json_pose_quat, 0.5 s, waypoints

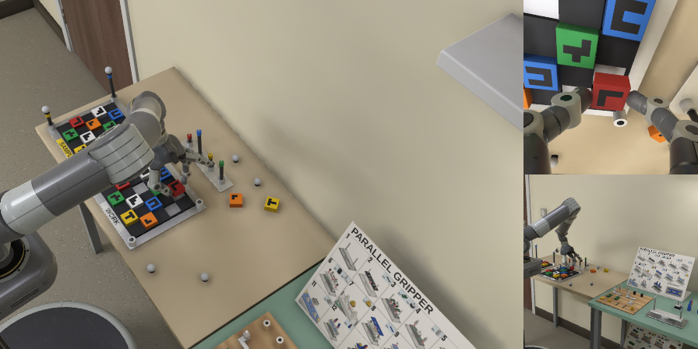R 573 18 61, 8 -26 -96, 100 7 6, 36, tips 0 -32 176, 30 116 164, 0 27 178, -30 116 164. Base. Camera 18 -880 1476, 43 43 -79, 75 -66 5
{"arm": {"position": [0.573, 0.018, 0.061], "rotation": [0.118, 0.680, 0.721, -0.070], "gripper": 0.036, "thumb": [0.000, -0.032, 0.176], "index": [0.030, 0.116, 0.164], "middle": [0.000, 0.027, 0.178], "ring": [-0.030, 0.116, 0.164]}, "base": [0.000, 0.000, 0.000]}

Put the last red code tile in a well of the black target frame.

{"arm": {"position": [0.573, 0.017, 0.047], "rotation": [0.118, 0.690, 0.714, -0.021], "gripper": 0.021, "thumb": [0.000, -0.030, 0.176], "middle": [0.000, 0.024, 0.177], "ring": [-0.030, 0.116, 0.163]}}
